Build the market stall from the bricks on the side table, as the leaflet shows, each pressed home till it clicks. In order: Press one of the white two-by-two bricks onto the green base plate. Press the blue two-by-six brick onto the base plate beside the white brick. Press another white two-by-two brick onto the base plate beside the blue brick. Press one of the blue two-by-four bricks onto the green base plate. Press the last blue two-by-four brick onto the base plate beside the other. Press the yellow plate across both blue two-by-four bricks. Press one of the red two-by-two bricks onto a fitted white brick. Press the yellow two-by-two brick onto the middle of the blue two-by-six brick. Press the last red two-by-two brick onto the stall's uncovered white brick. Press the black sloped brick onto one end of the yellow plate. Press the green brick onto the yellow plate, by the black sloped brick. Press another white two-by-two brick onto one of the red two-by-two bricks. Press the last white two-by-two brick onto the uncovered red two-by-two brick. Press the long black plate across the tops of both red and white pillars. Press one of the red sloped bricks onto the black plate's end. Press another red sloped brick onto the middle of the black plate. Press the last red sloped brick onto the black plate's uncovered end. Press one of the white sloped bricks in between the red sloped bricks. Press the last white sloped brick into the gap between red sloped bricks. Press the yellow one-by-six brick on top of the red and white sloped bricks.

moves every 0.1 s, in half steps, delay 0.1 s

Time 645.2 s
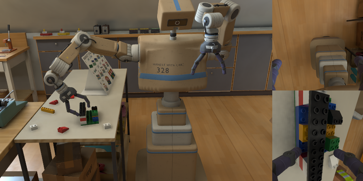C522 R424650553555583512581444517056t500464646i500536646e425565589 L583594533500600500400500503126t500575646i500426647e616529582

Rt500502500i500498500
Rt500508498i500489498
Rt500504500i500496500
Rt500509498i500489497
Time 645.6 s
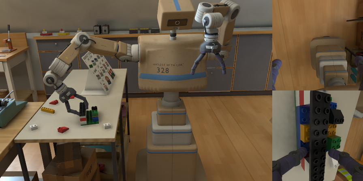C522 R423650553555583511581444516035t500474646i500526646e425566589 L583594533500600500400500503126t500575646i500426647e616529582

Rt500515495i500479492
Rt500499501i500501501
Rt500503500i500496500
R503494503t500511496i500484495
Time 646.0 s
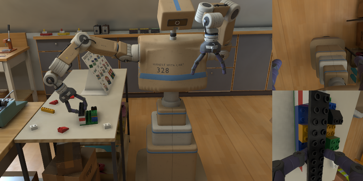C522 R423650553555583511581444516020t500482645i500518645e425566589 L583594533500600500400500503126t500575646i500426647e616529582

R503492503t500519492i500474488
Rt500514494i500479491
Rt500511496i500482493
Rt500487505i500514506
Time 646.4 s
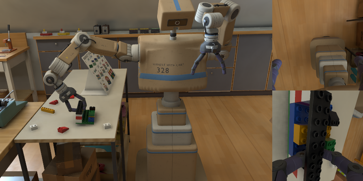C522 R423650553555583511581444516000t500492641i500505640e425565589 L583594533500600500400500503126t500575646i500426647e616529582

Rt500485506
Rt500485505i500513505
Rt500491503
Rt500496501
